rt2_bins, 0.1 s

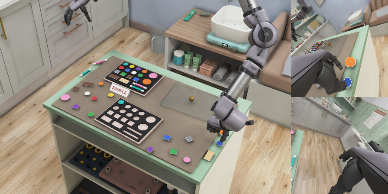R 544 -327 210, 0 0 -100, 100 0 0, 96, tips 15 -12 123, 26 105 124, 5 106 125, -16 106 122, -40 102 103. L 95 513 46, 1 -1 -100, -1 100 -1, 21, tips 15 -21 124, 23 -71 125, 5 -44 74, -11 -40 66, -27 -38 60. Base. Camera 725 1492 1222, -22 -73 -65, -96 29 0

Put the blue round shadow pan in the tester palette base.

0 128 128 128 128 128 128 0 128 128 128 128 128 128 128 128 128 128 128 128 128 128 128 128 128 126 128 128 128 199 128 128 128 128 128 128 128 128 128 128 128 128 128 128 128 128 128 128
